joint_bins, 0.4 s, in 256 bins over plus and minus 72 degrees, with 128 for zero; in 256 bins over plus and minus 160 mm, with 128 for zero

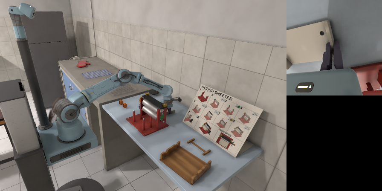R joints -7 69 -40 59 30 62 139, 766 -119 21, 21 -4 -98, -17 -99 1, 5. Torso joints 516. Base. Camera -100 -1003 752, 51 74 -44, 82 -57 1

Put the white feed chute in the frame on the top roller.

128 126 127 128 126 131 128 0 128 128 128 128
